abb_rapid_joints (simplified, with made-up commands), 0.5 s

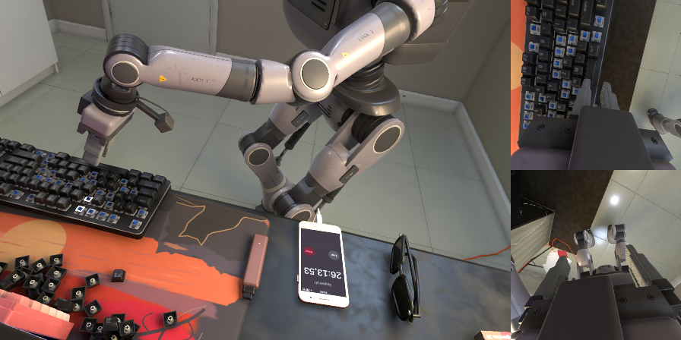R joints 125 9 -89 91 -55 95 -96, 338 2 323, 0 0 -100, 0 -100 0, 94. L joints 64 16 -36 44 45 -77 -23, 670 235 47, 34 -18 -92, -56 -83 -5, 20. Torso joints 291. Camera 635 801 485, -35 -67 -65, -92 37 12
T_ROB_R: MoveAbsJ [125.0,9.2,-89.2,90.8,-55.3,95.4,-96.4], v10, fine, tool0;
T_ROB_R: g_MoveTo 94.0;
T_ROB_L: MoveAbsJ [63.9,15.5,-36.1,44.0,45.5,-76.9,-22.8], v10, fine, tool0;
T_ROB_L: g_MoveTo 19.6;
Set_torso [291.1];

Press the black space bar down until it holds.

T_ROB_R: MoveAbsJ [125.2,9.2,-89.1,90.8,-55.1,95.6,-96.3], v10, fine, tool0;
T_ROB_L: MoveAbsJ [64.2,17.0,-35.5,47.8,46.0,-81.1,-21.3], v40, fine, tool0;
T_ROB_L: g_MoveTo 0.0;
Set_torso [289.9];
